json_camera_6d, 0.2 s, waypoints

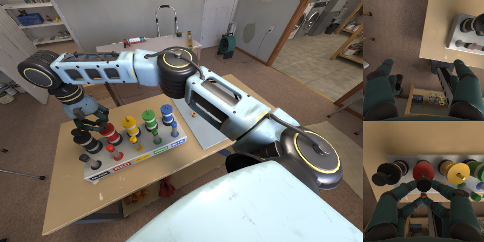R -313 15 458, 1 61 79, 90 -34 26, 22, tips 18 -18 131, 19 20 131, -19 6 127, -19 -6 127. L -519 138 229, 0 62 79, 81 -46 36, 112, tips 19 66 131, 19 -66 131, -19 -66 131, -19 66 131. Base. Head -35 52. Camera 590, 0 -62 -79
{"right": {"position": [-0.313, 0.015, 0.458], "rotation": [-0.431, -0.711, 0.555, 0.902, -0.345, 0.259], "gripper": 0.022, "thumb": [0.018, -0.018, 0.131], "index": [0.019, 0.020, 0.131], "middle": [-0.019, 0.006, 0.127], "ring": [-0.019, -0.006, 0.127]}, "left": {"position": [-0.519, 0.138, 0.229], "rotation": [-0.580, -0.642, 0.502, 0.815, -0.457, 0.358], "gripper": 0.112, "thumb": [0.019, 0.066, 0.131], "index": [0.019, -0.066, 0.131], "middle": [-0.019, -0.066, 0.131], "ring": [-0.019, 0.066, 0.131]}, "base": [0.000, 0.000, 0.000], "head": [-0.619, 0.906]}

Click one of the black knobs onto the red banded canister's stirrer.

{"right": {"position": [-0.315, 0.013, 0.464], "rotation": [-0.432, -0.712, 0.553, 0.902, -0.345, 0.260], "gripper": 0.007, "thumb": [0.018, -0.002, 0.125], "index": [0.019, -0.004, 0.121], "middle": [-0.019, -0.002, 0.122], "ring": [-0.019, 0.001, 0.122]}, "left": {"position": [-0.519, 0.138, 0.229], "rotation": [-0.580, -0.642, 0.501, 0.815, -0.456, 0.358], "gripper": 0.112, "thumb": [0.019, 0.066, 0.131], "index": [0.019, -0.066, 0.131], "middle": [-0.019, -0.066, 0.131], "ring": [-0.019, 0.066, 0.131]}, "base": [0.000, 0.000, 0.000], "head": [-0.619, 0.906]}
